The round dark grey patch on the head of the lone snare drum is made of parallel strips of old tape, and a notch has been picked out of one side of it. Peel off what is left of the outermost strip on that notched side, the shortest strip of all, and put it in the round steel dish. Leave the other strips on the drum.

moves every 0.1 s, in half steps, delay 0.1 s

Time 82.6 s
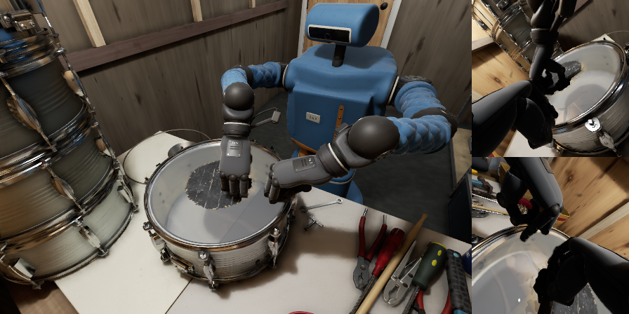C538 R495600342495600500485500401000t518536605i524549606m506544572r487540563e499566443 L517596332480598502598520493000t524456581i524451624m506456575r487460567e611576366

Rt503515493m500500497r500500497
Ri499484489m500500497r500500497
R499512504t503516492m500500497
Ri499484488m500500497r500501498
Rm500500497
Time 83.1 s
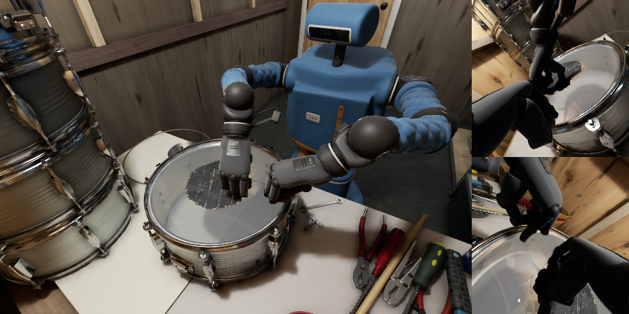C538 R495600342495600500485499401000t518536606i524548607m506544567r487540559e499566443 L517596332480598502598520493000t524456581i524451624m506456575r487460567e611576366

Rt503517492r500501499
Rm500501498r500501499
Rr500501499
Rr500501499
Ri499483488
R499500502500500500500
R498500503
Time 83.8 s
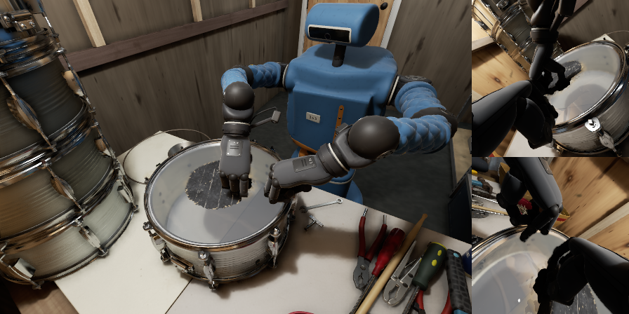C538 R495600342495600500485500401000t518536607i524548608m506545563r486542557e499566443 L517596332480598502598520493000t524456581i524451624m506456575r487460567e611576366

R499498504t503518490i499483486
R498492506
R498484509
R499476512
R499478512t503519490
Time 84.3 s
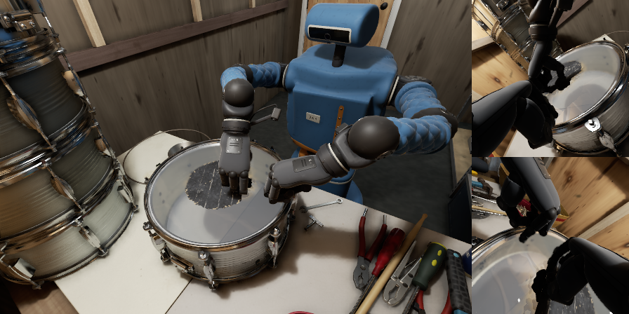C538 R495597343495600500485500401000t518536607i524548608m506545563r486542556e499565443 L517596332480598502598520493000t524456581i524451624m506456575r487460567e611576365

R499488507
hold
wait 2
R500500503
R500498503
R499494504
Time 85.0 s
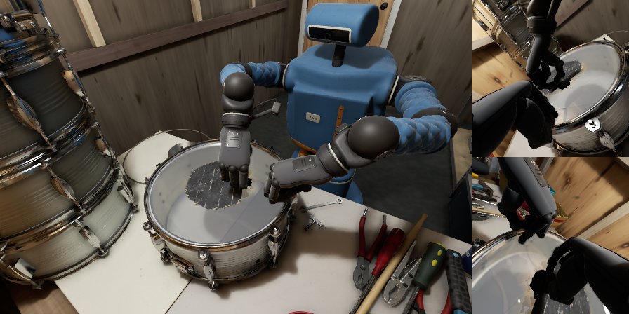C538 R495595344495600500485499401000t518536608i524548609m506545563r486542556e498563444 L517596332480598502598520493000t524456581i524451624m506456575r487460567e611576365

R499490507
R499486512501502498500
R499486512
R499484512500502500500
R500482513500504500500 L496528505
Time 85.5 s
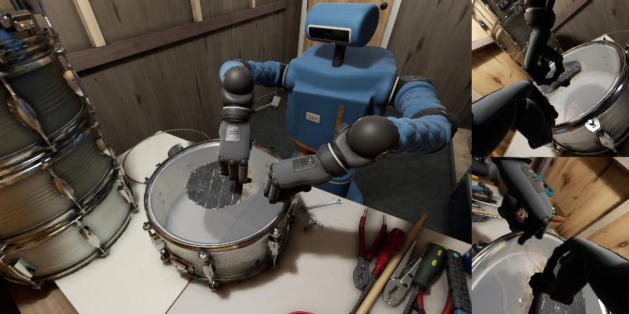C538 R496592346495600501484500401000t518536608i524548609m506545563r486542556e498562445 L517596332480598502598520493000t524456581i524451624m506456575r487460567e611576365

R499478514 L502512504
R501474516502504501500 L508488503
R502470517500504500500 L520456503
R504468521500504500500 L538428504i500499500
R504466524500504500500 L553426503i499507498
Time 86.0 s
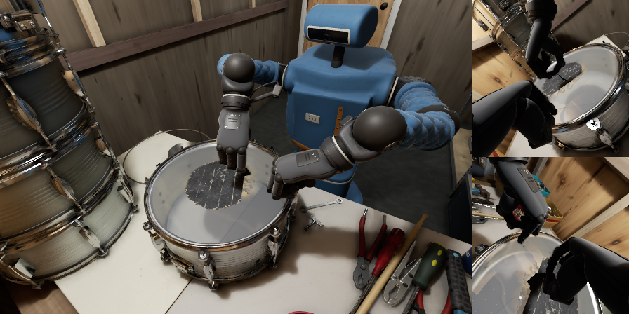C538 R495585349495600501480500402000t518536608i524548609m506545563r486542556e496558448 L520590332482598502598518493000t524456580i524443627m506456575r487460567e612574366

R503470520500504500500 L563436501i499509498
R502472517500504500500 L567444499
R504472518500504500500 L570444498i500502499
R503470520500504500500 L570444498e542474497
R501474518500504500500 L563450501i500501500e534472499
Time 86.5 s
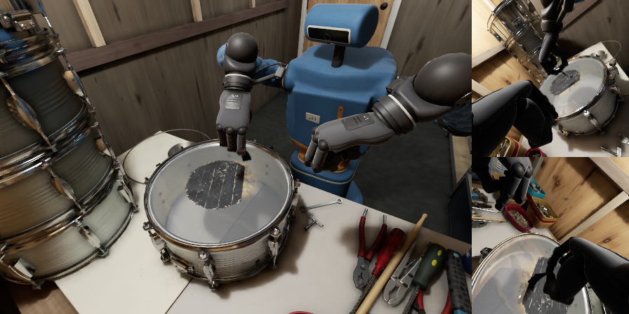C538 R496577354495600501476500403000t518536608i524548609m506545563r486542556e496553451 L538573331482598501598518493000t524456580i523453624m506456575r487460567e624567363

R501486511 L536470503i500502500e512488501
Li500501500
L499502502
hold
hold
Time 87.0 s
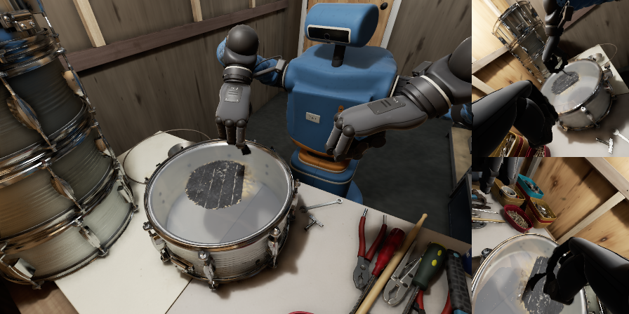C538 R496575355495600501475500403000t518536608i524548609m506545563r486542556e495551453 L544568330482598502598518493000t524456581i524453624m506456575r487460567e630563362

hold
R501496506 Li500501500
R501496506
hold
hold
